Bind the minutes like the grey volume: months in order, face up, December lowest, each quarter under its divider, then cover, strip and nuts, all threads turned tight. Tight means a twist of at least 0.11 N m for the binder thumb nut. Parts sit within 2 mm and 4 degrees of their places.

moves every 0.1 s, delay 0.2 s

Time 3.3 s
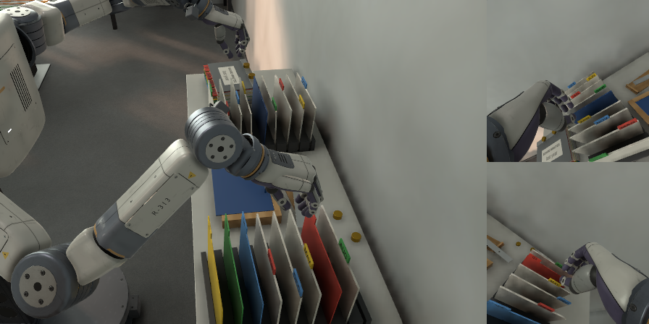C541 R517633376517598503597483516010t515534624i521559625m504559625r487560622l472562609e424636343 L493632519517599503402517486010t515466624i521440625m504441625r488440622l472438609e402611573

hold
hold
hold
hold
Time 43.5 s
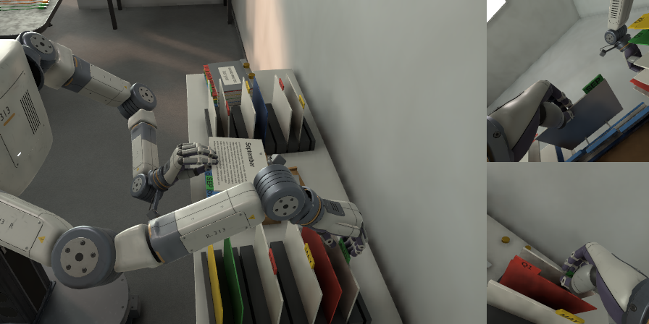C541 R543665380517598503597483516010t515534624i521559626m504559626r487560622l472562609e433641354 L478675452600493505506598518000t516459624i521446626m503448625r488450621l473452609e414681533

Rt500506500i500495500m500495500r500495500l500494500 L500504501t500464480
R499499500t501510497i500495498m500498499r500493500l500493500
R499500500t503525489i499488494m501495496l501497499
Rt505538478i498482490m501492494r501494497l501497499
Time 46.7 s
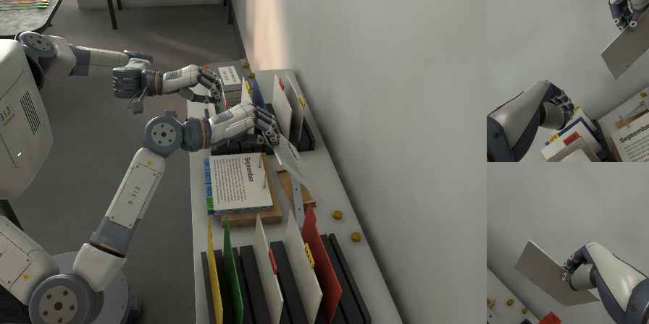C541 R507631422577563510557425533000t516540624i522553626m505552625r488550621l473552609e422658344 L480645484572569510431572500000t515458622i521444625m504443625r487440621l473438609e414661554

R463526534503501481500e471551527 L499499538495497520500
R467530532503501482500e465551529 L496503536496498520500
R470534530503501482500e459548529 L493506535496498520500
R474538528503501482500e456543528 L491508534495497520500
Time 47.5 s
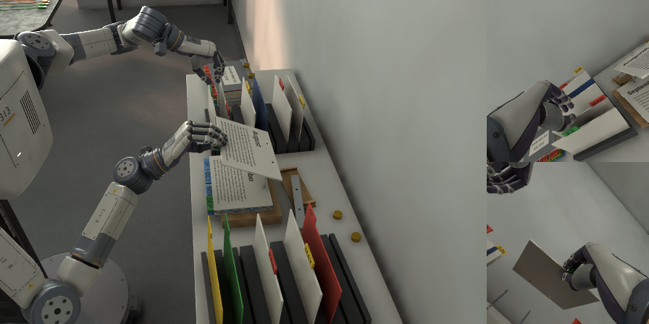C541 R482656449598516511513404526000t516540624i522554626m505552625r488550621l473552609e394698367 L475649514522598503403522487010t515466625i521441626m504441626r487440621l473438609e399643572

R496508505 L500509502
L500503500
Rt503537479i497477488l500499500
hold
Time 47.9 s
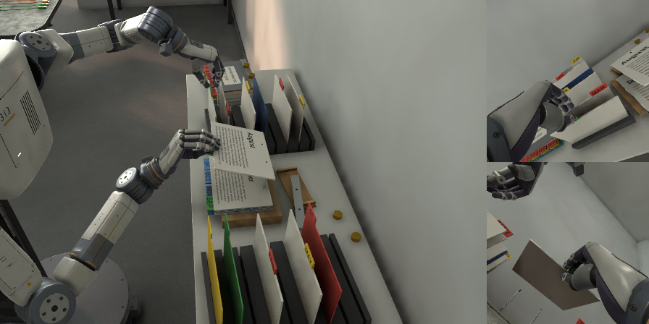C541 R479660452599509511506403525000t516540624i522554626m505552625r488550621l473552609e392699369 L475654516517598502403517486010t515466625i521441626m504441626r487440621l473438609e397643574

hold
R499511498503500496500
R497522498506499492500
R496528498507498490500
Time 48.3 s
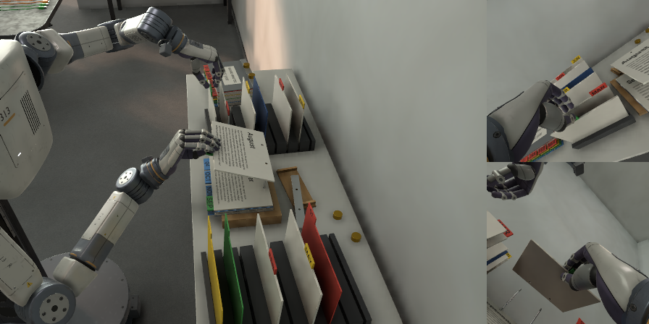C541 R479660452599508511506403525000t516540624i521554626m505552625r488550621l473551609e392699369 L475654516517598502403518486010t515466625i521441626m504441626r487440621l473438609e396643574

R496524498506498491500
R497517499504498494500
R499509500 L500501500
R500506500 L500510500
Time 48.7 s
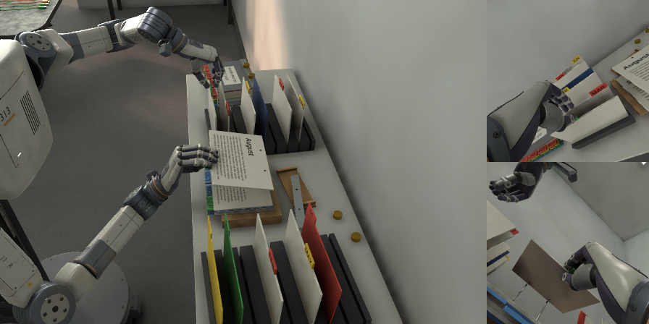C541 R478670451599495513493402517000t516541624i521554626m505552625r488550621l473551609e392698367 L475654516518598502403518486010t515466625i521441626m504441626r487440621l473438609e396643574

R500507500 L499520500
R500508501 L499524501
R500507501 L500524500
R500507500500501501500 L500521500
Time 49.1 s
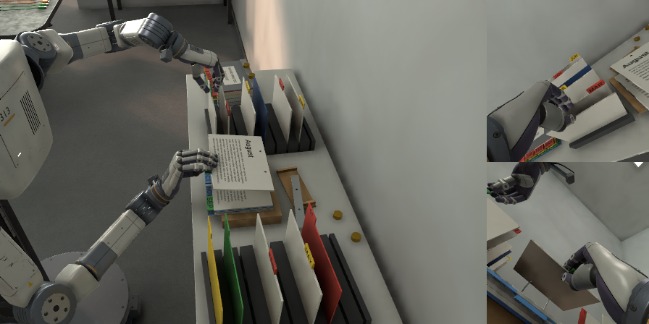C541 R478673451599494514492402516000t516541624i521554626m505552625r488550621l473551609e393698367 L475660516517598502403518486010t515466625i521441626m504441626r487440621l473438609e394644574

R500507499 L500516500t500494500i500506500m500505500r500504500l500504500
R500507499500500501500 L499509500
R500507500 Lt500494500i500507500m500506500r500504500l500504500
R500505500500500501500 Li500504499r500506500l500506500
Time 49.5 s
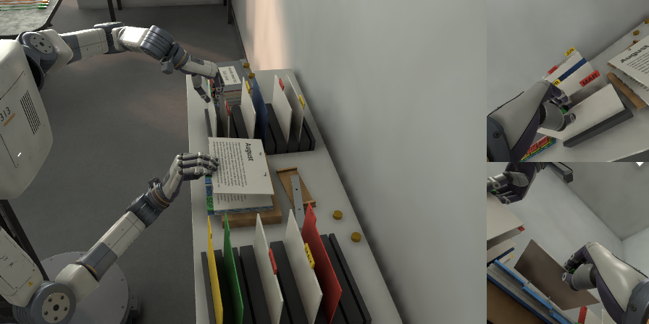C541 R478676451599495513493401516000t516541624i521554626m505552625r488550621l473551609e392699368 L475666516517598502403518486005t515464625i521443626m504443626r487442621l473440609e392646575

Lt502485494i499509496m500504497r500508500l500508500
Lt504470485i498516492m500507495
Rt502536480i498476488l500499500 Lt506459476i498520490m500509494r501505498l501502499
Lt506460477r501507497l502503499
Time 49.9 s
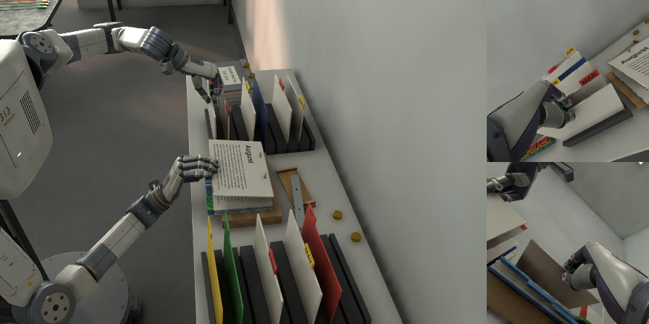C541 R478677451599496513494401516000t516541624i521554626m505552625r488550621l473551609e392699368 L474667516517598502403518486000t515462625i521448625m504447625r487447622l472446610e392646575

R500502500499500501500 Lm501508496
R500507500499500502500 Lr501507497l501503499
R500512500499500503500t500520492i499487495m500497499r500498499
R500513500500500504500t499500500i499500500m500499500r500499500 Lr502508497l501503499
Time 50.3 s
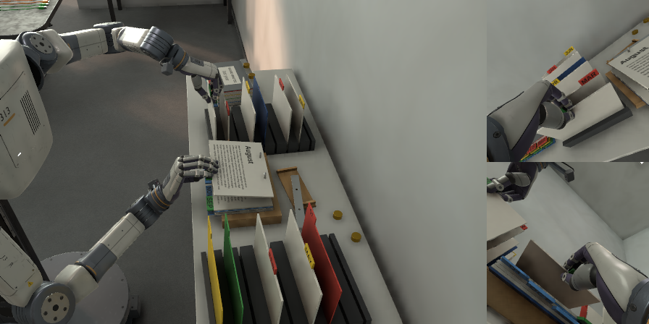C541 R478678451599497513495401516000t516540624i521554626m505552625r488550621l473550609e392699368 L474667516517598502402517487000t515461624i521448625m503447624r486447622l472446610e392646575

R500510500500500503500t500498500i500502500m500502500r500502500l500503500 L500500500500499500500
R500505500t500497500i500504500m500504500r500505500l500505500
R500502500t500495500i500507500m500508500r500508500l499511501 L501495500
Rt499494499i500506499r500509500l499508500 L501486500
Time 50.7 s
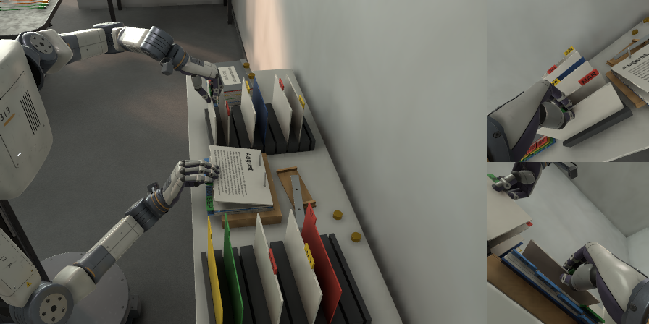C541 R478682451599501513499401516002t516537625i521556626m505553625r488551621l473551609e390699368 L474667516517599503402517487000t515461624i521448625m504447625r487447623l472445610e392646575

R496502499t499495499i499503499r500507500l500507500 L501473499
R489504498t499497499l500504500 L500461497500500499500e515491496
R478504497t499498500r499502500l500503500 L501454490501502499500
R467501496t499500500 L502450482502505498500t505462478m501508496r502509496
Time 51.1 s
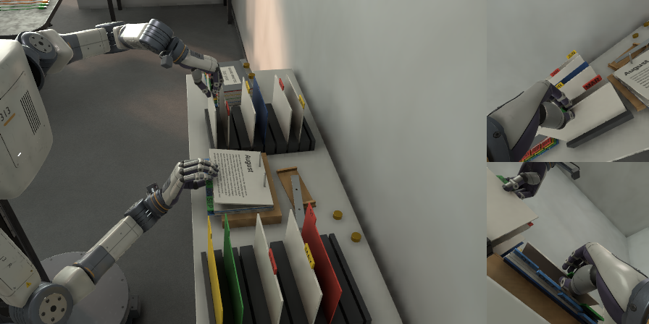C541 R476683451599501513499401517016t516530624i521561625m505560625r488561621l473562609e389700367 L475658515517598502402517487000t515460624i521448625m504447625r487448623l472446610e395644574

R466490494500500504500t499501500 L503452473502508497500i498522489r501505497
R476471493499501510500t499502500 L504452470502509497500
R492455491499502515500t500503500m500499500r500499500l500499500 L505454468503509495500
R508448489499501517500t502516496i500493498m500496499e493505506 L506459466504509493500
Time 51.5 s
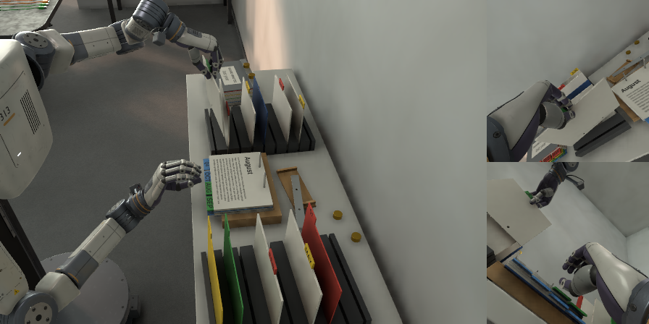C541 R465681450599505513503401517016t515530624i521561625m505561625r487561621l472563609e383701364 L476640508521598503402521495000t516460624i521446626m505448624r488451621l473448609e405642569

R520447484499501517500t501505499i500498500m500499500e510500508 L507470465504507489500
R527450478499501518500t502516494i500492497m500495498e528492503 L509485466503505484500t503463479m500506497r501504498
R528458471498501519500t500499501i500501501m499500500e539483493 L510498468503503481500
R528465464498501520500t501509497i500496499m500497499e545475482 L510505471503501480500
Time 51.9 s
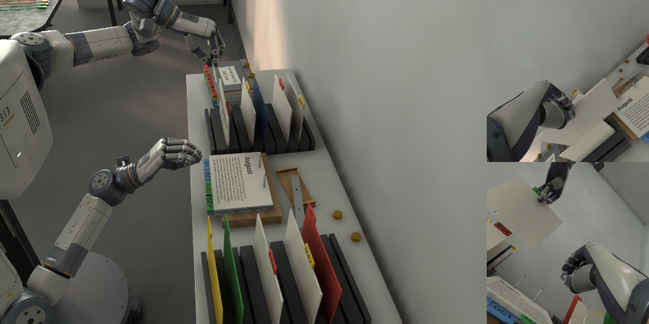C541 R469662444595528511526405517003t516540622i521558624m505558625r487560621l472562609e380703365 L478626494532594505406532507000t516460624i522446626m505448624r488451621l473448609e420638559

R528473458498501520500t499490503i500505502m500503501e543469474 L510509472503501480500
R528479454498501520500t499492503i500503501e538466469 L509511473503501481500
R527483451498501520500t499491503e532463466 L508512473503501480500
R525486450499501520500 L507513474503500480500
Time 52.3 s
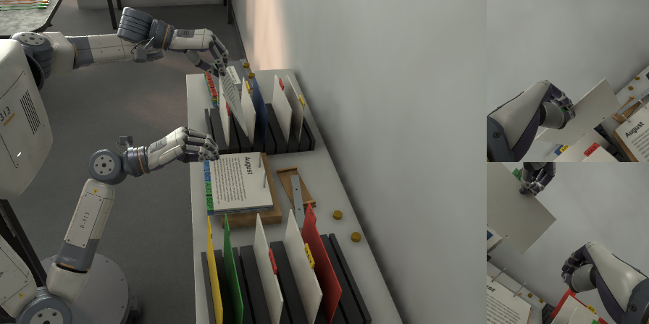C541 R480649428585553509551416518002t516541622i521558625m504557624r487560621l472562609e396694359 L483627483557582507418556510000t516460624i522446626m505448624r488450621l473448609e424642554

R522489449499501521500 L506516474503501480500
R519492449499501521500 L504518474503501480500e499523488
R514495451499501521500 L501522475503501480500e497525488
R510498452499501520500 L498525475502500480500e496528487
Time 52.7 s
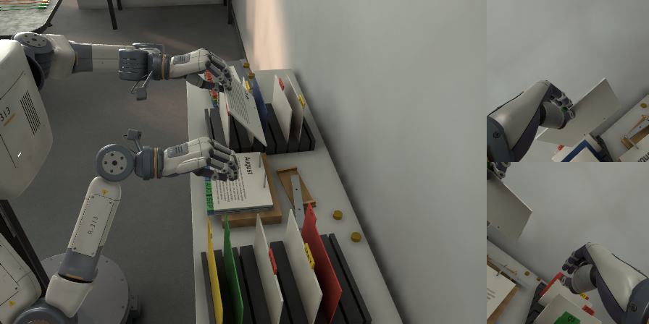C541 R488645408567574507572433518010t515535624i521559625m504559625r487560621l472562609e406679345 L486632472577563509436576514000t516460624i522446626m505448624r488450621l473448609e425651549

R506502454498501520500 L495530477502500480500e493530487
R503506455498502520500 L492533477503500480500t502463479m500506498e491530486
R500509455498502521500 L489539477504501480500e488531486
R498511456499501521500 L487541477503501480500e488530485
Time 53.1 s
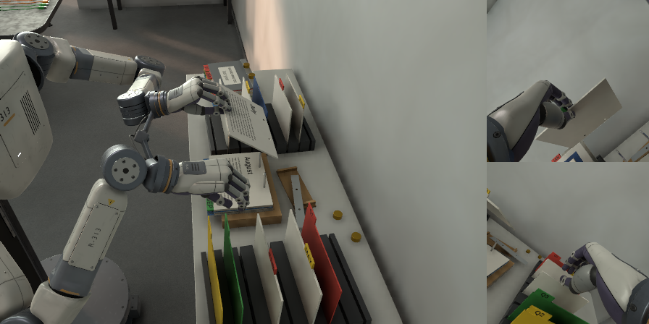C541 R491645388544590505588456517010t515535624i521559625m504559625r487560621l472562609e408667334 L485642462591540510459590516000t516460624i522446626m505448624r488450621l473448609e423662544

R498515464499501517500 L487537480503501482500e491524485
R499518477499501510500 L489529485502500486500e494517487
R500516490499501505500 L493517491501500491500
R500509497 L497507496
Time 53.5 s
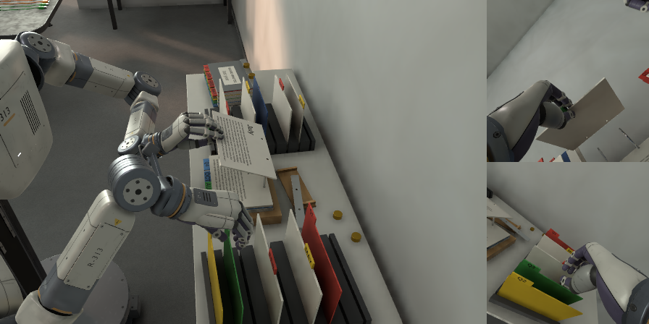C541 R489650372520598503597480516010t515535624i521559625m504559625r487560621l472562609e406661328 L480657454598515510483596520000t516460624i522446626m504448625r488450621l473448609e419673538

R500502500500500500500
hold
R500500500
Lt501464479r501506497
L500499500500500499500
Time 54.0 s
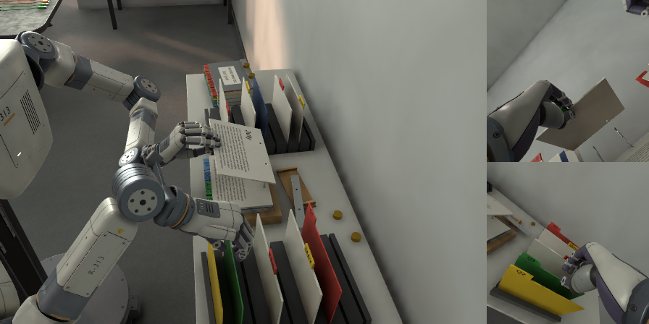C541 R489654371517598503597483516010t515535624i521559625m504559625r487560621l472562609e404661327 L479660452599510510488597520000t516459624i522446626m504448625r488450621l473448609e418676535

hold
L500500500
L500502500500500499500
L498512501500501494500
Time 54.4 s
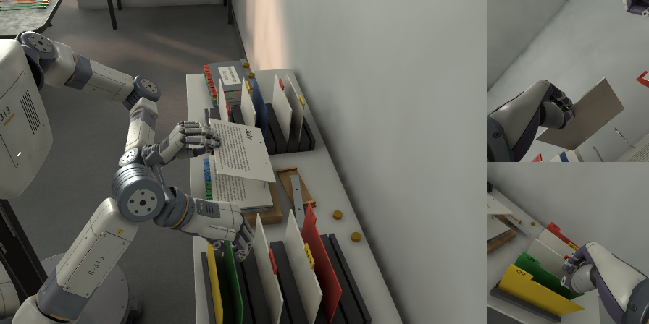C541 R489654371517598503597482516010t515535624i521559625m504559625r487560621l472562609e404661327 L479660452599510510489597520000t516459624i522446626m504448625r488450621l473448609e418676535

L497523501500502489500
L496528502499502487500
L496526501499502487500
L497518500499502492500
